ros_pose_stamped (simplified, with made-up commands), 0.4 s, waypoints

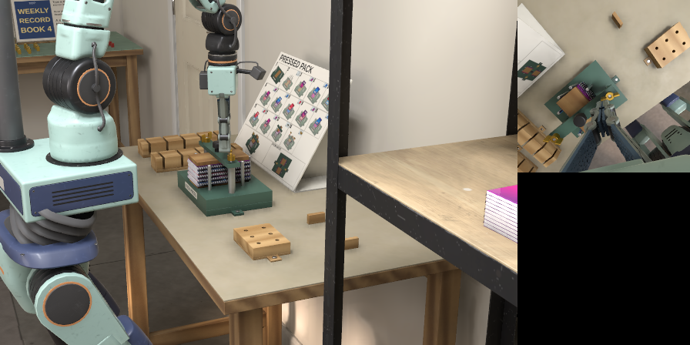R 370 56 150, 1 0 -100, -52 -85 -1, 0. Camera -421 -1491 662, 47 82 -32, 87 -49 0
pose: {position: {x: 0.3697, y: 0.0559, z: 0.1499}, orientation: {x: -0.962, y: 0.272, z: -0.005, w: 0.002}}
gripper: {position: 0.0000}

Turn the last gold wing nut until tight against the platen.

pose: {position: {x: 0.3917, y: 0.0230, z: 0.1487}, orientation: {x: -0.971, y: 0.239, z: -0.003, w: 0.004}}
